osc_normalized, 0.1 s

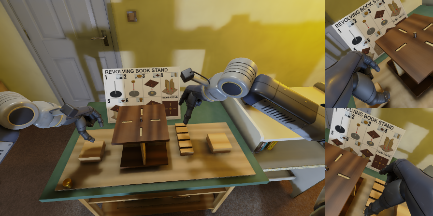R 511 -109 259, 0 33 -94, 100 1 0, 60, tips 15 -5 125, 15 96 127, 6 43 74, -10 41 66, -21 39 59. L 478 206 210, -2 -25 -97, -97 22 -3, 34, tips 15 -12 124, 15 -78 125, 6 -44 74, -10 -40 66, -21 -39 60. Base. Camera 118 -5 606, 76 -5 -64, -7 -100 0

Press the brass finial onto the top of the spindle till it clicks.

[-0.020, -0.129, 0.030, -0.024, 0.000, 0.007, 0.47, 0.003, 0.050, 0.000, 0.005, -0.046, -0.002, 0.000, 0.000, 0.000, 0.000, 0.000, 0.000, 0.000, 0.000, 0.000, -0.065, 0.092, -0.083, 0.046, -0.016, -0.074, 0.28, 0.000, 0.000, 0.000, 0.000, 0.000, 0.000, 0.000, 0.000, 0.000, 0.000, 0.000, 0.000, 0.000, 0.000, 0.000, 0.000, 0.000, 0.000]
